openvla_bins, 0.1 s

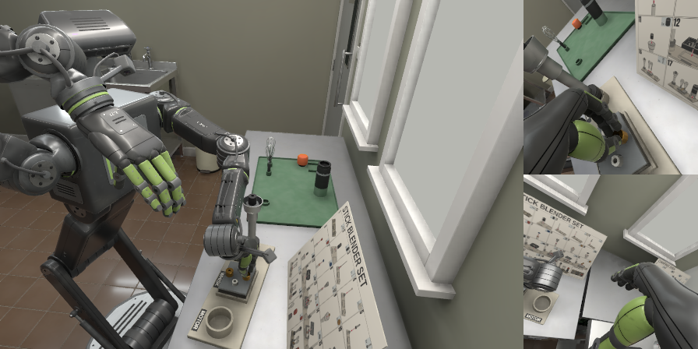R -182 27 488, -4 86 51, 92 23 -32, 96, tips 15 -12 123, 21 106 124, 4 106 125, -13 107 122, -28 104 102. L -42 258 830, -4 85 52, -34 48 -81, 3, tips 15 -38 124, 24 -56 125, 6 -55 125, -9 -40 66, -21 -39 60. Base. Camera 721, 3 -86 -51

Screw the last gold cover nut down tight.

128 128 128 128 128 128 255 128 128 128 128 128 128 128 128 128 128 128 128 128 128 128 128 128 128 127 155 144 10 128 128 128 128 128 128 128 128 128 128 128 128 128 128 128 128 128 128
